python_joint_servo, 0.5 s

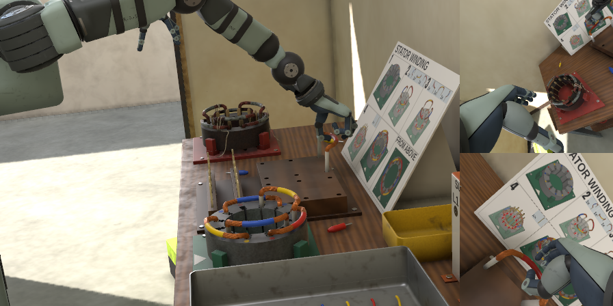R joints 105 1 15 62 25 -5 7, 677 -192 93, 0 1 -100, 95 -32 -1, 11, tips 14 23 90, 15 57 91, 5 36 62, -8 34 55. L joints 169 -12 -20 139 -23 4 -7, 424 235 297, 1 0 -100, -100 0 -1, 81, tips 13 10 103, 18 -89 104, 3 -89 105, -11 -90 102. Torso joints 782. Base. Camera -48 -1507 574, 32 89 -31, 92 -37 -10
right.servo_j([1.831, 0.011, 0.270, 1.089, 0.432, -0.079, 0.122])
right.gripper.move(0.011)
right.move_thumb(0.014, 0.023, 0.090)
right.move_index(0.015, 0.057, 0.091)
right.move_middle(0.005, 0.036, 0.062)
right.move_ring(-0.008, 0.034, 0.055)
left.servo_j([2.945, -0.218, -0.356, 2.422, -0.408, 0.072, -0.115])
left.gripper.move(0.081)
left.move_thumb(0.013, 0.010, 0.103)
left.move_index(0.018, -0.089, 0.104)
left.move_middle(0.003, -0.089, 0.105)
left.move_ring(-0.011, -0.090, 0.102)
torso.move(0.782)
base.move(0.000, 0.000, 0.000)

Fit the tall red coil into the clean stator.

right.servo_j([1.823, 0.014, 0.270, 1.073, 0.421, -0.095, 0.113])
right.gripper.move(0.003)
right.move_thumb(0.014, 0.027, 0.090)
right.move_index(0.015, 0.049, 0.092)
right.move_middle(0.005, 0.036, 0.061)
